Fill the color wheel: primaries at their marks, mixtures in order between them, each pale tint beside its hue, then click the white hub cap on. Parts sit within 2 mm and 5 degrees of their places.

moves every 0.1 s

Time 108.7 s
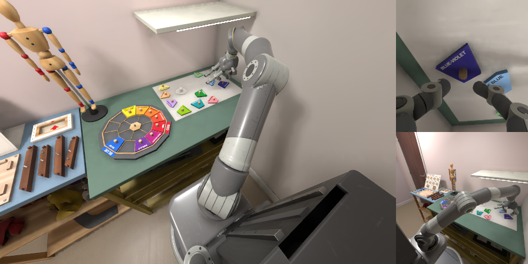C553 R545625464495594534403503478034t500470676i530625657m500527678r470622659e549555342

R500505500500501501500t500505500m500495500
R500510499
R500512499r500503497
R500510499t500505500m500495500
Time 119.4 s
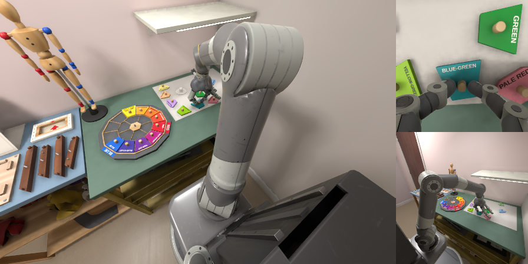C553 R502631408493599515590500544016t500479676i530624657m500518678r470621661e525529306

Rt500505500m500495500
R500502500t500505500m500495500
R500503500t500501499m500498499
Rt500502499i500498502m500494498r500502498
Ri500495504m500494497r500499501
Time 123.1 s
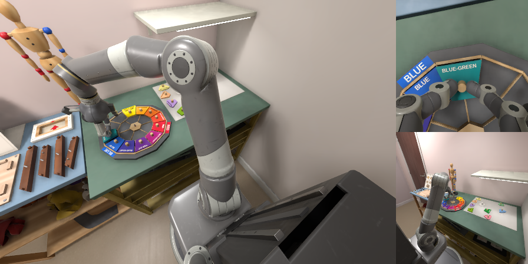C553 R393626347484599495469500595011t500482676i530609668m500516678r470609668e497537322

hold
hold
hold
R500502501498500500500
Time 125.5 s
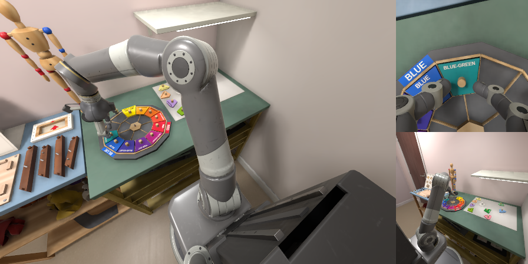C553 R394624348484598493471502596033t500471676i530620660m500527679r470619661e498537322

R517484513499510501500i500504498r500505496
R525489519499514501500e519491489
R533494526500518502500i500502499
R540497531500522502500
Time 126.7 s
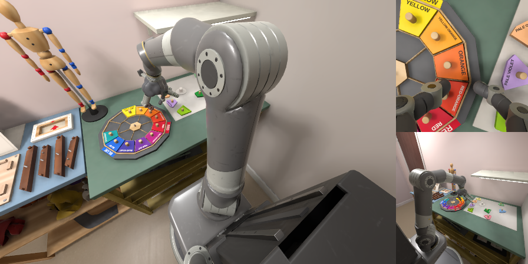C553 R444620387477596516565503576034t500470676i530625657m500528679r470625657e515526298

R548501538502520501500
R549501537502517501500e511502510
R549501538501513500500
R549500538501509500500
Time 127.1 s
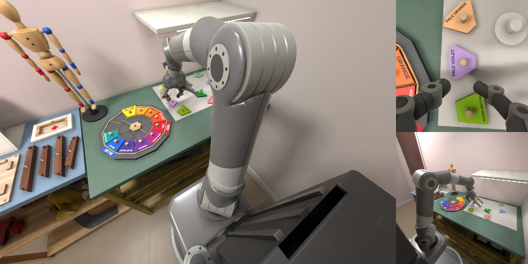C553 R469620407482595524586503551034t500470676i530625657m500528679r470625657e520527303

R547501537501505500500
R548501537
R545502536
R541502533
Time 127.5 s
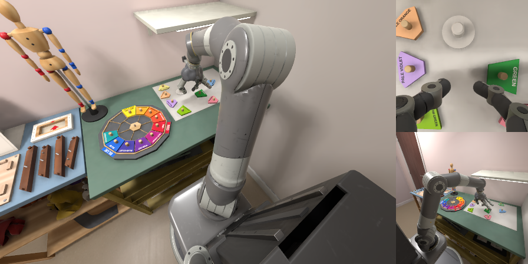C553 R487620421483595526588503548034t500470676i530625657m500528679r470625657e526531313

R533502526
R527504520501501499500
R518506514
R512508509e509506509
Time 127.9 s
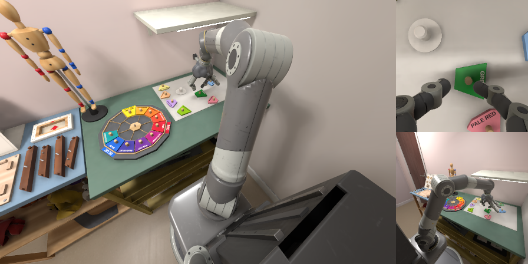C553 R502622433483595526588503547034t500470676i530625657m500528679r470625657e530534320

R507509505e507504506
R503508502
R499504501
hold
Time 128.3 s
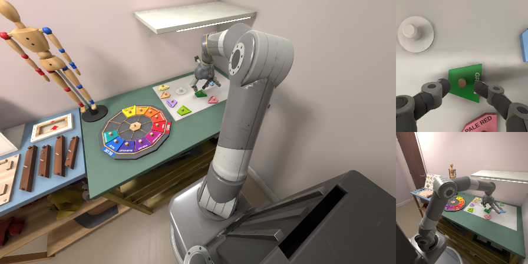C553 R504626434484595526588502547034t500470676i530625657m500528679r470625657e532536322

hold
R500500499
R500501499t500505500m500494500
R500505500499500501500t500506500
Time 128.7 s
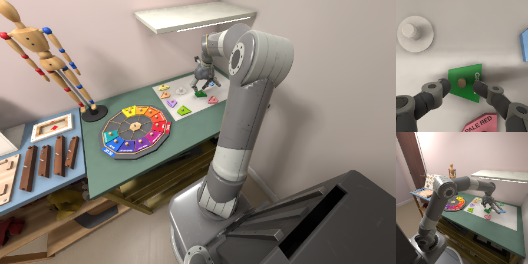C553 R504626434484595526588502547033t500471676i530625657m500527679r470625657e532536322

R500509501m500494500
R500511501t500506500m500494500
R499510500t500506500m500494500
R500507500t500506500m500494500
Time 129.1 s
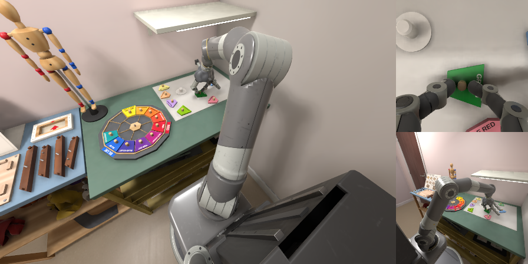C553 R504631434483595525588503547016t500479676i530625657m500518679r470625657e533537323

R501504500t500506500m500493500
Rt500506500m500493500
R500501500t500502499m500497498
R500503500t500503498i500497502m500494497r500496503
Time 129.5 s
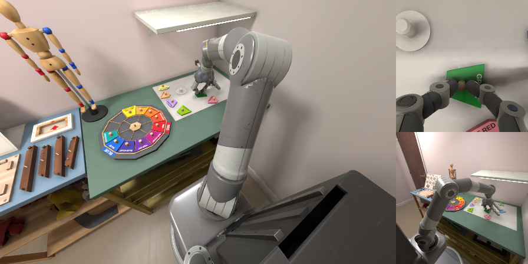C553 R504631434483595526588503547011t500481676i530625657m500516679r470624657e533537324

R500504500i500495505r500494505
Ri500494505r500493506
Ri500492506m500495498r500492506
Ri500493505r500492506
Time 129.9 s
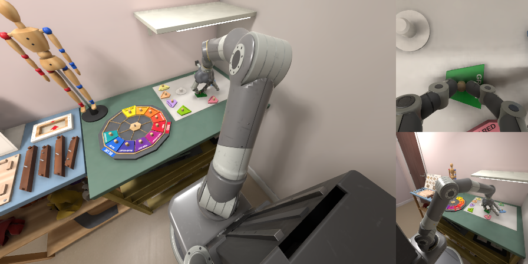C553 R504632435483595526588503547011t500481676i530617663m500515678r470616664e533537324

Ri500494505
Ri500494504r500495503
R500496499
R499489499i500499500
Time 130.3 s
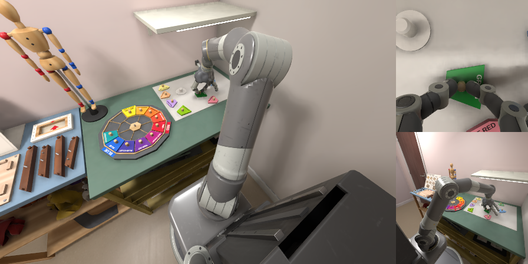C553 R504631434483595525588503547011t500481676i530610668m500515678r470610668e533537323

R498483497i500499500
R496482492
R493485485
R489489479
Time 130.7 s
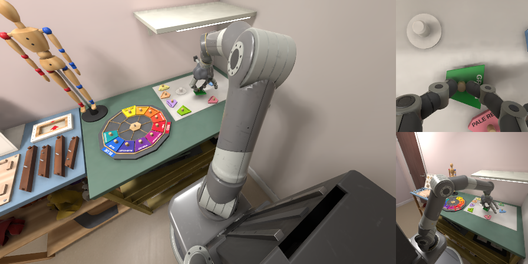C553 R501623429483595526588503547011t500481676i530609668m500515678r470609668e531534318

R485493474
R482495469
R479497465
R476499464
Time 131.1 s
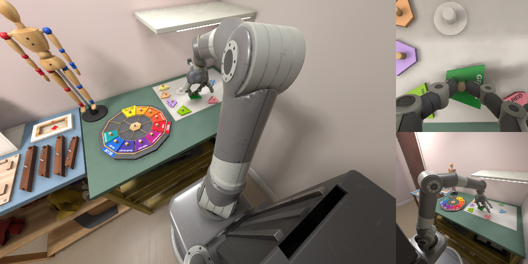C553 R493622415483595526588503547011t500481676i530609668m500515678r470609668e525529306

R474499465
R473499466499498500500
R473499468499494500500
R472499470499490500500
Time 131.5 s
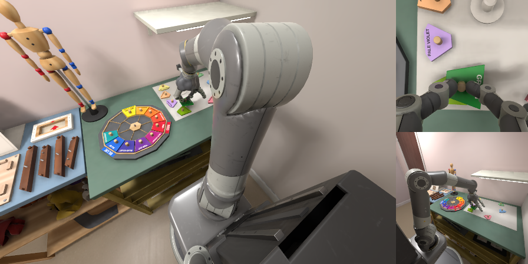C553 R483621402482595525586503550011t500481676i530609668m500515678r470609668e519525294

R470499471500487500500
R469499472500483500500
R468499474499479500500
R468499476499475500500
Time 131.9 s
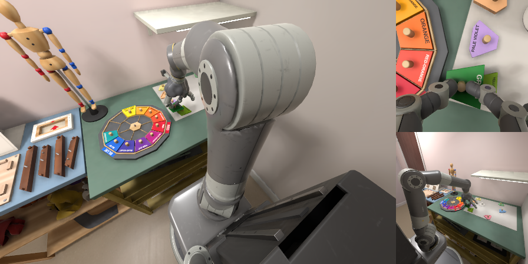C553 R467621388476595519567503574011t500481676i530609668m500515678r470609668e515524287

R466499477499471501500
R464498478499468501500
R464499480500465500500
R462499481500462500500e506504526
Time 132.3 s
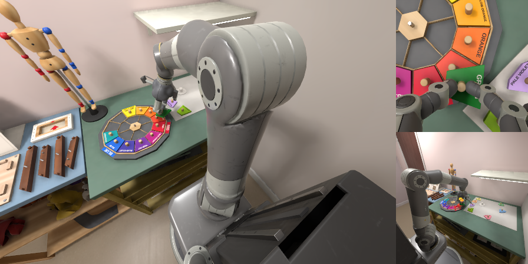C553 R450620378470595504521502598011t500481676i530609668m500515678r470609668e515525290

R461499483499461500500
R461499486499461500500
R457499485499461501500
R456499486500461501500
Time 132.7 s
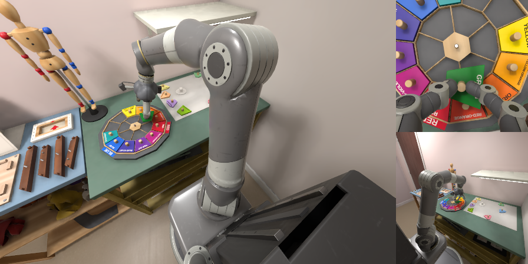C553 R432620370473595485461503592011t500481676i530609668m500515678r470609668e517529308

R455499488500461501500
R454499489500462500500
R452499491500462500500
R452499491500462501500
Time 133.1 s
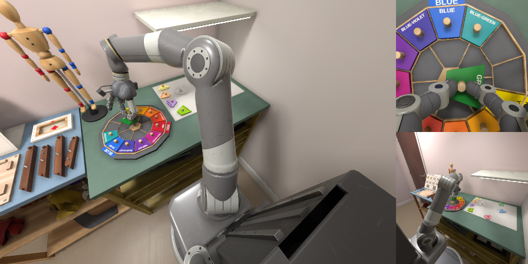C553 R412619365486595472416503554011t500481676i530609668m500515678r470609668e507540330

R453500493500464501500
R456500494500467500500
R463502495500473500500
R472505496500479501500
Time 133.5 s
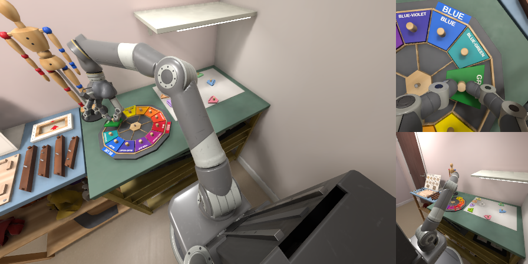C553 R394620362500595468401503510011t500481676i530609668m500515678r470609668e485555341

R481508498501485501500
R487511500501491500500
R493513500500495500500
R497512500
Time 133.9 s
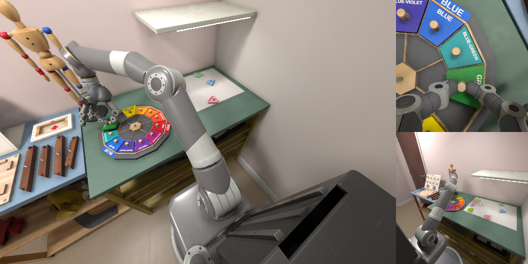C553 R389625362504595469400503497011t500481676i530609668m500515678r470609668e476562341

R499507500
hold
hold
Rt500504499m500496499
R500500500
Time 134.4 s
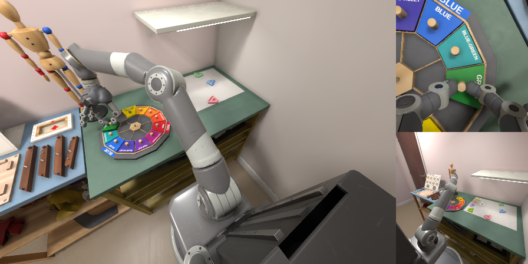C553 R389626362504595469400503497011t500481676i530609668m500515678r470609668e476562342

R500502501500499499500
R500503501
R500504500500499499500
R500504500
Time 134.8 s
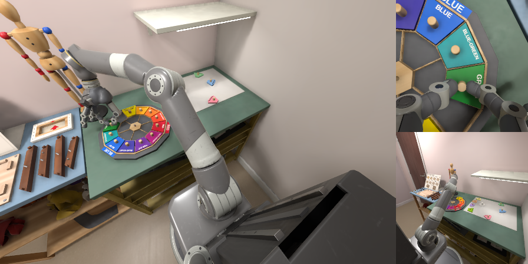C553 R389627362505595469400504495011t500482676i530609668m500516678r470609668e475563342

R500504500
R500504500
hold
hold
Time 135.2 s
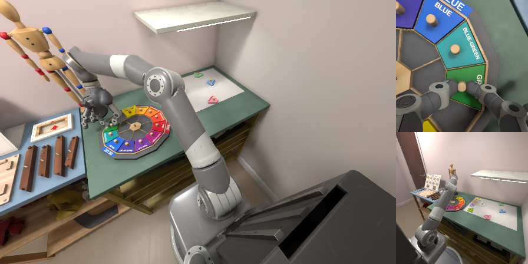C553 R389629362505595469400504495011t500482676i530609668m500516678r470609668e475563342

hold
R500501500t500502499m500497499
Rt500499500m500499500
Rt500498500m500502500
R500500500t500497500m500503500
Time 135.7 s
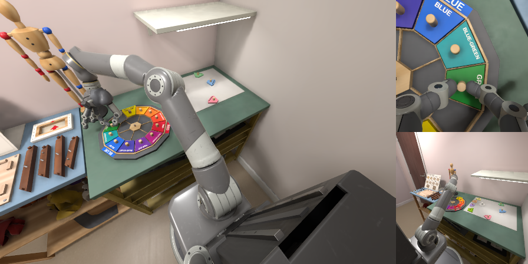C553 R389629362505595469400504495013t500480676i530609668m500516678r470609668e475563342

R500498500t500496500m500505500
R500495500t500493500i500504497m500510500r500504497
R500492500t500492500i500510493m500510500r500510494
R501489500i500510493m500507500r500511493e502499500
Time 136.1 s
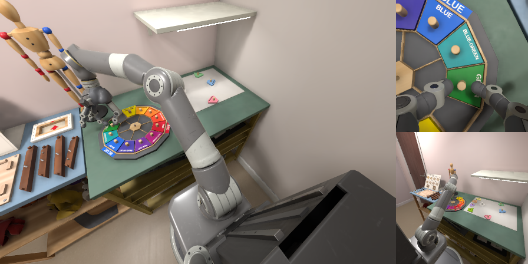C553 R389626362505595469400504495029t500473676i530615664m500526678r470616664e475563342

R507486499500502500500i500509494r500510493
R515483498501505500500i500507495r500505495
R527484496502508501500i500505496r500503497
R538488494503511501500r500503497
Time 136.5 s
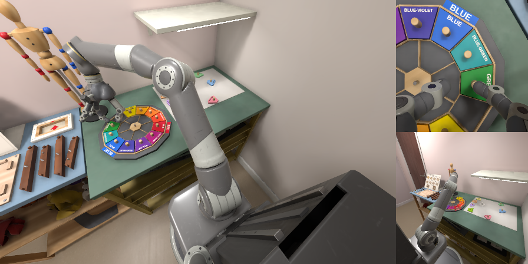C553 R396621361503595470400503503034t500471676i530624658m500527678r470622659e484556340

R548493495503514500500
R553497495503517500500i500502498
R556499497504519500500i500503497
R557500500504520500500e544467456
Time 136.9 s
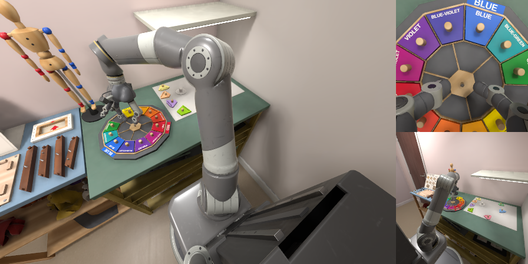C553 R421619360494597478405501532034t500471676i530622659m500527678r470624657e507539328

R557501503504520499500e534472451
R556501507504521498500e522476447
R554501510505522498500e511481448
R550501514505522498500e502486453
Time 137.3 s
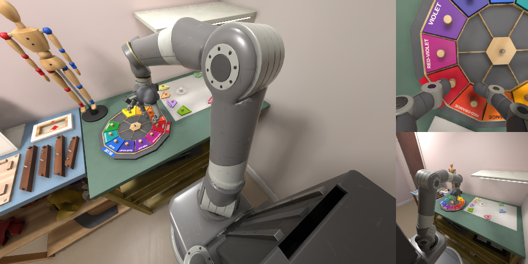C553 R445620364489599488421499561034t500471676i530622659m500527678r470624657e518528305

R547501519504522497500
R543500522504521497500
R540501526504521496500
R537501529504522496500
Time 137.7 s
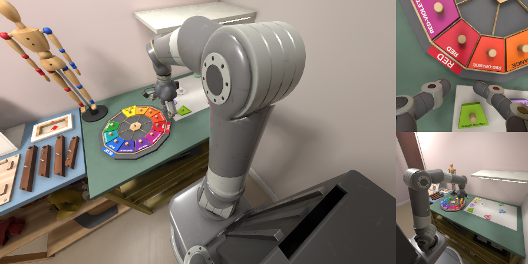C553 R462620373491599497442497582034t500471676i530622659m500527678r470624657e517525293

R532502532503521496500
R527501533503519496500
R520502530503516496500
R514504524503513497500
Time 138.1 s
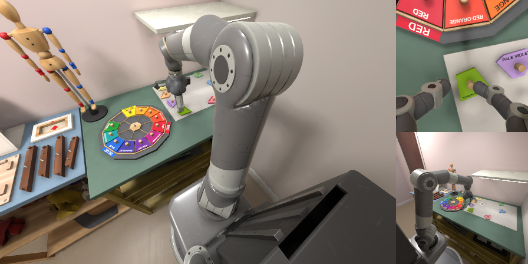C553 R475621388496600503471496596034t500471676i530622659m500527678r470624657e520526299

R509506518502509498500
R507507513501506498500
R503508508501503499500
R501509504
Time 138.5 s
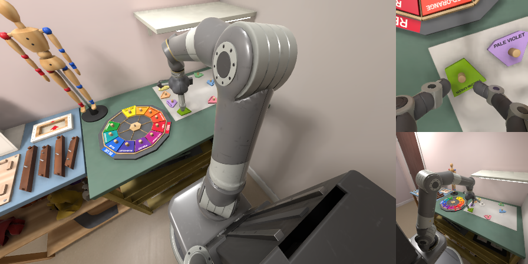C553 R478625393499600505479495598034t500471676i530622659m500527678r470624657e522528305

R501507501
hold
hold
R500499500500501500500
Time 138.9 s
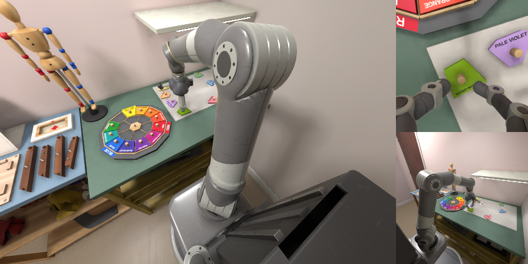C553 R478626393499600505479495598034t500471676i530622659m500527678r470624657e522528306

hold
Rt500502500i500503497m500498500
R499503500t500505500m500495500
R499508500m500495500
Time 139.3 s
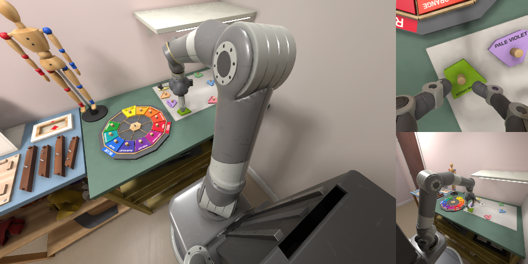C553 R478627393499600505480495598029t500473676i530622660m500525678r470624657e522528306

R500511501t500505500i500503497m500495500
R500510500t500505500m500494500
R500508500t500505500m500494500
R499505500t500505500m500494500
